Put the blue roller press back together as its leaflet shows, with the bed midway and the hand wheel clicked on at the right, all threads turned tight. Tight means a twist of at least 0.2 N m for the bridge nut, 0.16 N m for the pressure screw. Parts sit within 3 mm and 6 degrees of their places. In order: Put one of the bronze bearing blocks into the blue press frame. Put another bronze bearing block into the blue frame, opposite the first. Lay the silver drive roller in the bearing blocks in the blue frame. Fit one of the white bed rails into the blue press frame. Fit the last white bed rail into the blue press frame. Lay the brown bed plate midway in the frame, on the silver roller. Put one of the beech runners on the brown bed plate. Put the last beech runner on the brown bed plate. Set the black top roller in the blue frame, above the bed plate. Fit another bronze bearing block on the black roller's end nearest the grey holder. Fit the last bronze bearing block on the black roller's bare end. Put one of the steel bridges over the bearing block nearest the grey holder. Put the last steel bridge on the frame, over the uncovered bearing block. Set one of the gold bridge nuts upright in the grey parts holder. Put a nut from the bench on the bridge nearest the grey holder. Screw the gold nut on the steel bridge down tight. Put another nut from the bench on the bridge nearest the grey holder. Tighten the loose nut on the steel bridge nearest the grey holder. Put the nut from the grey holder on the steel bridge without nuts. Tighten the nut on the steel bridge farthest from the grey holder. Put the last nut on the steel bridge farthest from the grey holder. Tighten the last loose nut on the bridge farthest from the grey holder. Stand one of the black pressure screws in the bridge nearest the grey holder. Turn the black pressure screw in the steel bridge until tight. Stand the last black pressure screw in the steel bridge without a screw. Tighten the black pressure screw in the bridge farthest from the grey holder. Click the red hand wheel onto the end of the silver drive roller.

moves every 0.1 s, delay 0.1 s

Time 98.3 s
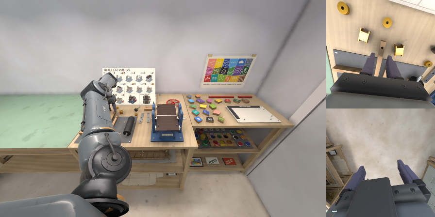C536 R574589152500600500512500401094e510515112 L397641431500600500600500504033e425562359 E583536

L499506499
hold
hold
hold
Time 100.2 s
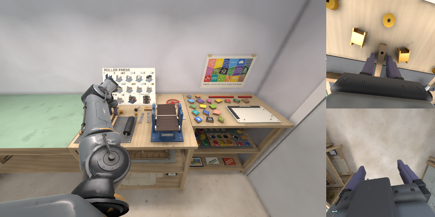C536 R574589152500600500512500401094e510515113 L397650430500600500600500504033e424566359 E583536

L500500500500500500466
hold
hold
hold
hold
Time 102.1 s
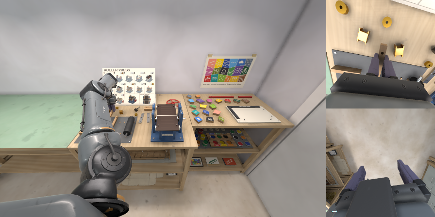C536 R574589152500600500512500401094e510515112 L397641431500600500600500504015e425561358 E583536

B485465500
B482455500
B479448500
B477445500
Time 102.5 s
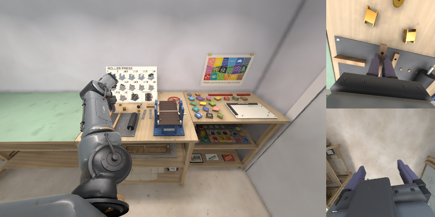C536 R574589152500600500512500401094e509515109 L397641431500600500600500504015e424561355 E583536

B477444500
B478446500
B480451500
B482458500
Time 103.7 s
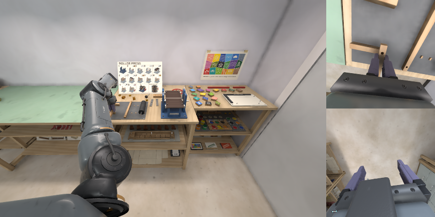C536 R574589152500600500512500401094e510515112 L397641431500600500600500504015e425561359 E583536

hold
L506492495500498500500
L514483491500496500500
L520475488500491500500e485467482
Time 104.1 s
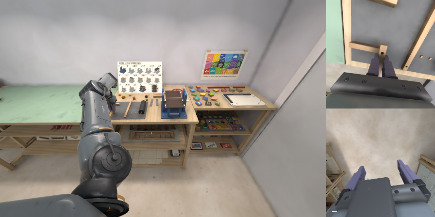C536 R574589152500600500512500401094e510515113 L398640430500600500600500505015e423560358 E583536

L524472485499486499500e488465480
L523474486499483499500e493471483
L520479489500482500500e497476487
L519482490500482500500e498481489
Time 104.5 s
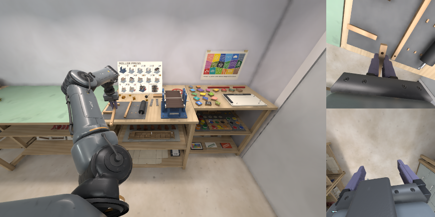C536 R574589152500600500512500401094e510515113 L407629424500600501597500524015e418546350 E583536

L518483491499482499500e500484490
L518484491499481499500e501485492
L519484492500481499500e501485491
L519484492500482500500e502486492
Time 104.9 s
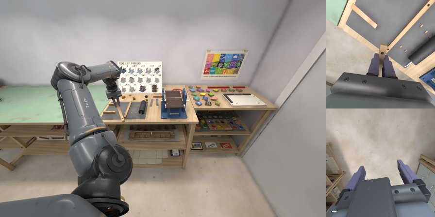C536 R574589152500600500512500401094e510515113 L415621420500600500586500551015e417538345 E583536

L519485492499482500500e504486493
L520485492499482499500e505486493
L521486493500482499500e503490494
L522487494500481500500e504490495
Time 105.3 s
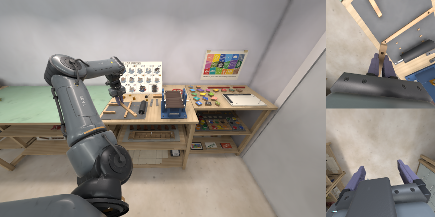C536 R574589152500600500512500401094e510515113 L424614416500600500569500573015e418532341 E583536

L522488494499481500500e507490497
L523489494499482500500e506492497
L523490495500482500500e507491497
L524491496500482500500e506494499
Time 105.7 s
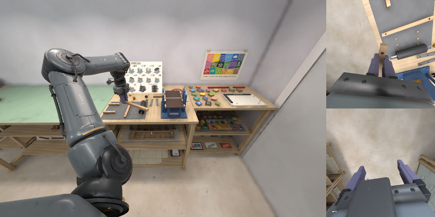C536 R574589152500600500512500401094e510515113 L434609413500600500545500589015e421528340 E583536

L525491496500482499500e505497501
L525492497500482499500e509495501
L524493498500482500500e511494502
L525494499500481500500e511496504
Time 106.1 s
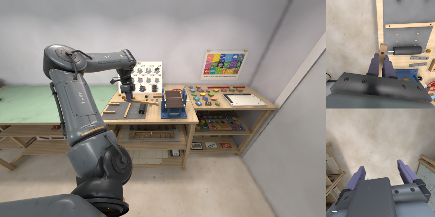C536 R574589152500600500512500401094e510515113 L445605412500600501518499598015e424525339 E583536

L526495500499481499500e513494503
L526495500499482499500
L525495501500482500500
L525495502500482500500e514498505
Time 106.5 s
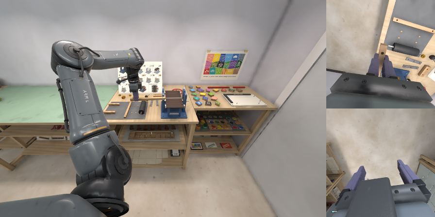C536 R574589152500600500512500401094e510515113 L456602412500600500490500599015e429523341 E583536

L526495503500482499500e517496504
L526495504500482499500e517497505
L525496504500482500500e518496505
L525496505500482500500e519498506
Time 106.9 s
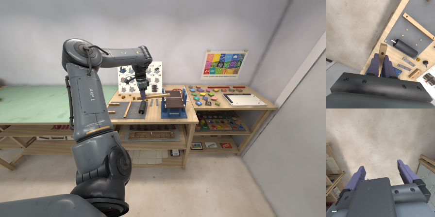C536 R574589152500600500512500401094e510515113 L467600413500600500462500593015e436522344 E583536

L525495506500482500500e520499506
L524495507500481499500e522499505
L524494508500482499500
L524494508500482500500
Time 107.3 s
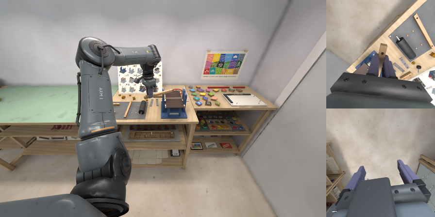C536 R574589152500600500512500401094e510515113 L478598415500600500437500578015e446521346 E583536

L524494509501482500500e525500506
L523495510500482500500e527500504
L523495511500482500500e528504505
L523497512500481499500e529505504
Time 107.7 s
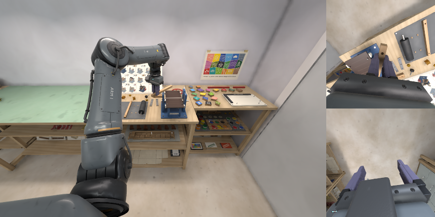C536 R574589152500600500512500401094e510515113 L489596419500600500418500557015e458522349 E583536

L523499512501482499500e529506505
L523502512501482500500e528511507
L522506512500482500500
L520514513500482500500
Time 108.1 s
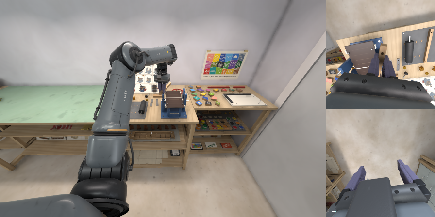C536 R574589152500600500512500401094e510515113 L499595424500600500405500532015e471525351 E583536

L518523512501482499500
L514533509501485499500
L508538506500488500500
L504533503500493500500
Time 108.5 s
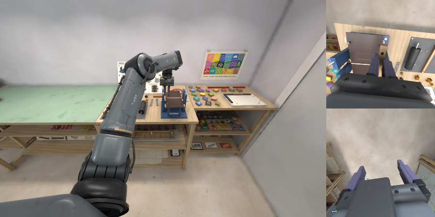C536 R574589152500600500512500401094e510515113 L507605429500600500400500506015e478535356 E583536

L502523501
L501511501
L500504500
hold
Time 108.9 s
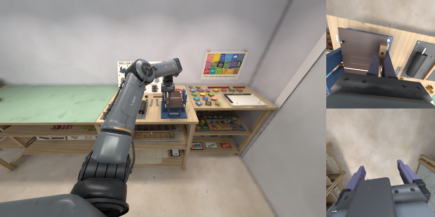C536 R574589152500600500512500401094e510515113 L508615430500600501400500500015e476540359 E583536

hold
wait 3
L499505497498499500500
L499508496497499500500
L499508496
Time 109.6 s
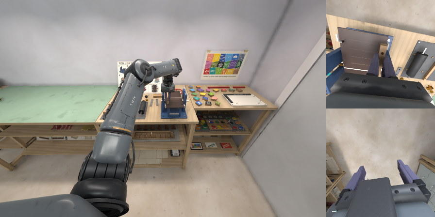C536 R574589152500600500512500401094e510515112 L508616430500600502400500499015e475540359 E583536

L500506498
L500504499
L499505499
hold
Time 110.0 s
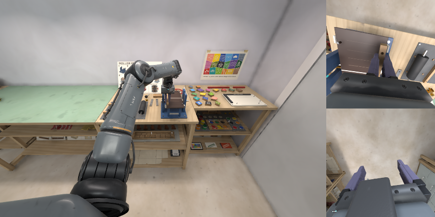C536 R574589152500600500512500401094e510515113 L508619430500600500400500499015e475541360 E583536

hold
hold
L499505499
L499507499498500500513
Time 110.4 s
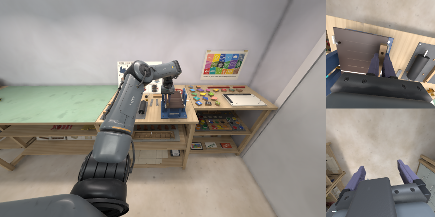C536 R574589152500600500512500401094e510515113 L508620430500600500400500499015e474542360 E583536

hold
hold
hold
hold
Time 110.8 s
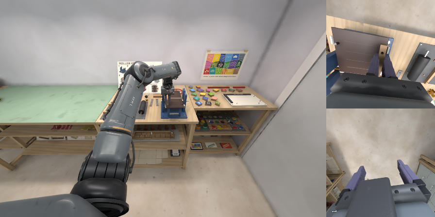C536 R574589152500600500512500401094e510515113 L508621430500600500400500499022e475542361 E583536

hold
hold
hold
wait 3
L501501500
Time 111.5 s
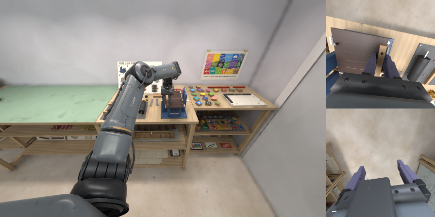C536 R574589152500600500512500401094e510515113 L508621429500600499400500499028e475542361 E583536

hold
hold
hold
L500489500
L500477500
